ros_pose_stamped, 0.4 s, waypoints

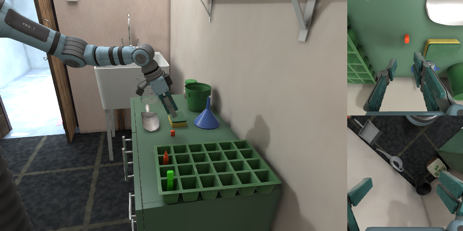R 552 -212 251, 0 0 -100, 0 100 0, 120. L 424 616 116, 30 29 -91, -71 71 -1, 34. Camera 854 -14 472, -50 75 -44, 83 56 1
right_pose: {position: {x: 0.5522, y: -0.2119, z: 0.2514}, orientation: {x: 0.000, y: -1.000, z: 0.000, w: 0.000}}
right_gripper: {position: 0.1199}
left_pose: {position: {x: 0.4240, y: 0.6164, z: 0.1163}, orientation: {x: -0.374, y: 0.902, z: 0.079, w: 0.200}}
left_gripper: {position: 0.0339}

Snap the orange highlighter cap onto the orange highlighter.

right_pose: {position: {x: 0.5527, y: -0.2121, z: 0.2510}, orientation: {x: 0.000, y: -1.000, z: 0.000, w: 0.000}}
left_pose: {position: {x: 0.4213, y: 0.6192, z: 0.0284}, orientation: {x: -0.376, y: 0.901, z: 0.082, w: 0.201}}
